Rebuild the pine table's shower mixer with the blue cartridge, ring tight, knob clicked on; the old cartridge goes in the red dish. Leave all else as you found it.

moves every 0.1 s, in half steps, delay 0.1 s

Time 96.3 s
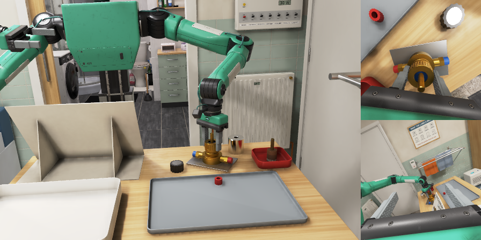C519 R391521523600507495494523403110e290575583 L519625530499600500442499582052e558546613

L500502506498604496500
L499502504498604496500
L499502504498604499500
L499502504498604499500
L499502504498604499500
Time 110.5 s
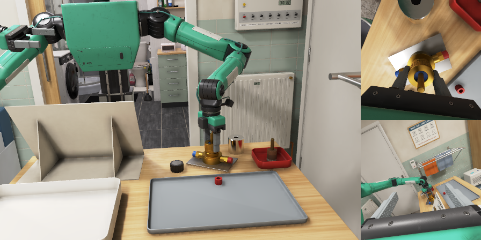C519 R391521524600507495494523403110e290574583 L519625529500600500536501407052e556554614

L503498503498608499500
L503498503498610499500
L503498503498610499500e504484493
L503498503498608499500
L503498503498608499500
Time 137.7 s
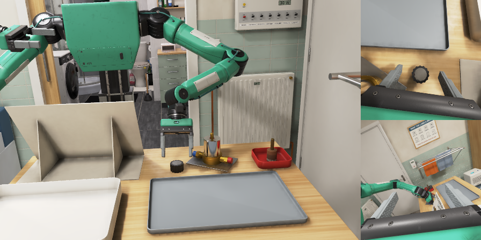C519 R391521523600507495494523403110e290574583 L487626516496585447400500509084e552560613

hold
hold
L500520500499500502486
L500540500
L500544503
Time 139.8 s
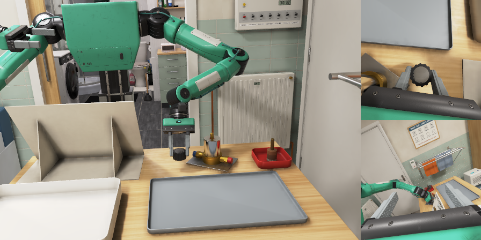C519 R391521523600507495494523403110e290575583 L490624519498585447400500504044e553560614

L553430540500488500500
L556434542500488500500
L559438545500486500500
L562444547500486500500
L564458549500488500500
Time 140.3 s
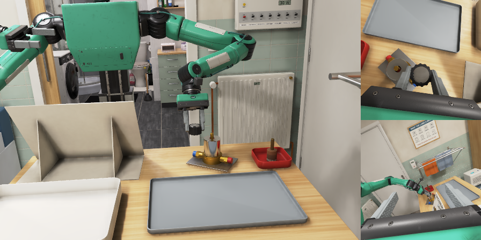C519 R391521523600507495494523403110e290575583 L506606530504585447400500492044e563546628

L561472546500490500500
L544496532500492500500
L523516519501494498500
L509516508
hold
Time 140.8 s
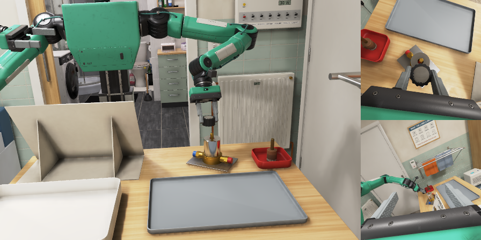C519 R391521524600507495494523403110e290575583 L518604538509585448401500484044e568537640

hold
L497498503
hold
hold
L501498480
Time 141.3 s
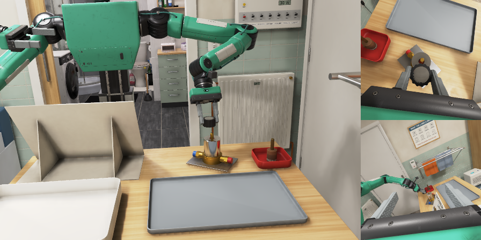C519 R391521524600507495494523403110e290575583 L518604538509585448401500484044e568537640

L504498461e492514467
L505502454
L505506460
L502510479
L498512496
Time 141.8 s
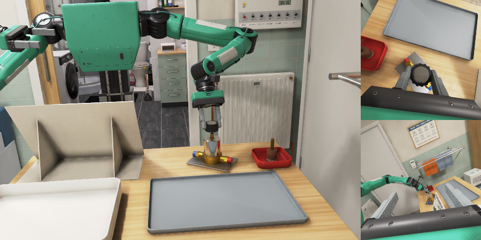C519 R391521523600507495494523403110e290575582 L519606528509585448401500484044e566540634

L497514503
L500516503
L500516503
L499518502
L499520502
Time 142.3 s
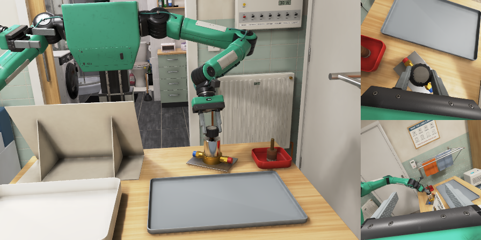C519 R391521523600507495494523403110e290575583 L519610528509585448401500484044e566542633

L497520503
L497520503
L497526503
L497528503
hold
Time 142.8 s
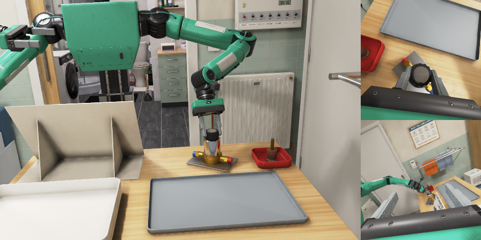C519 R390521524600506495494523403110e290575583 L519612528509584446401500484044e565544632

hold
L499510504
L499494504
L499490504
hold
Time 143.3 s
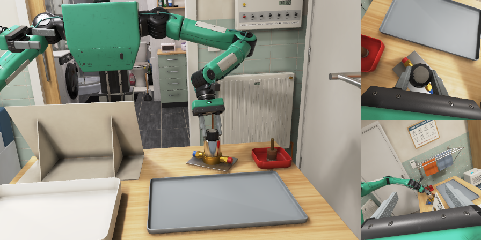C519 R391521523600507495494523403110e290575582 L519612528509585447401500484044e565544633

hold
L497490503
L497490503500500500540
L497490503500500500540
L498496506502500501534
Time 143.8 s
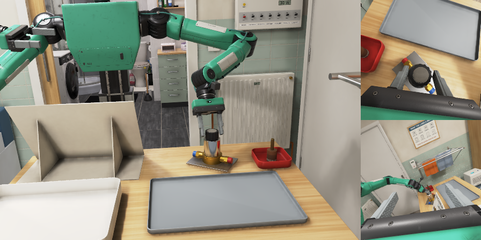C519 R391521523600507495494523403110e290575582 L519611528509584447401500484067e565544633

hold
L499498502
L499480502
L498458506
L496438520
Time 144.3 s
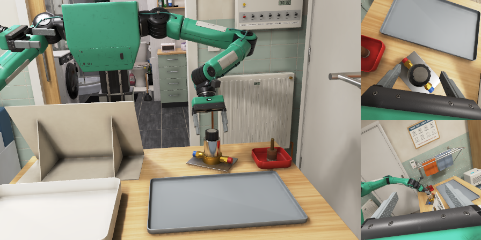C519 R391521523600507495494523403110e290575583 L519609528508585448401499484090e566543633

L493428536
L490424549
L488432561
L487436571
L486442572
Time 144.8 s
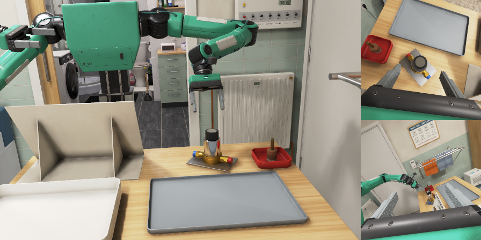C519 R391521523600507495494523403110e290575583 L517590540508585447401499484090e569533641

L487450565
L489460553
L494478532
hold
hold
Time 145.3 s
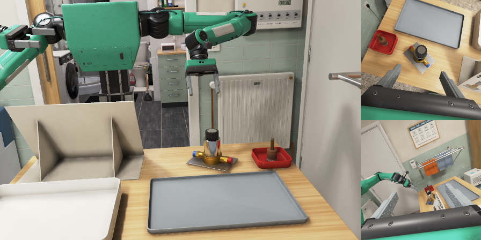C519 R391521524600507495494523403110e290575582 L515580553508585448401499484090e571522652

hold
L497498503
hold
hold
hold
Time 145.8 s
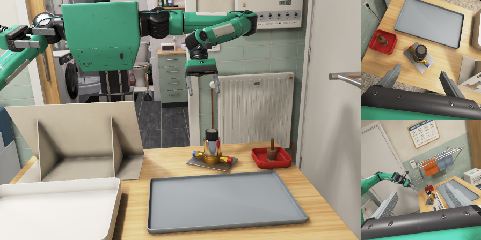C519 R391521524600507495494523403110e290575582 L515580553508585448401499484090e571522652

hold
hold
hold
hold
hold
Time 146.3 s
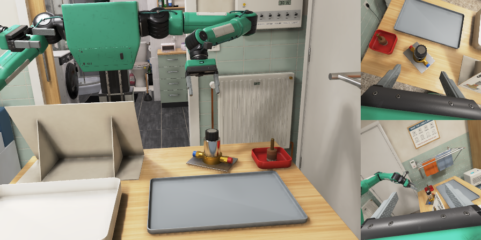C519 R391521523600507495494523403110e290575582 L515580553508585448401499484090e571523652

hold
hold
hold
hold
hold
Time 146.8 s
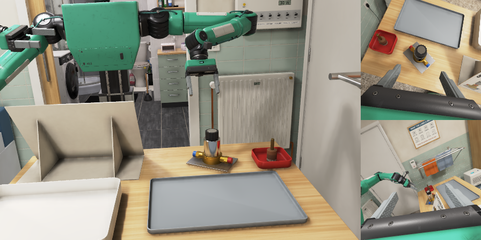C519 R391521523600507495494523403110e290575582 L515580553508585448401499484090e571523652

done
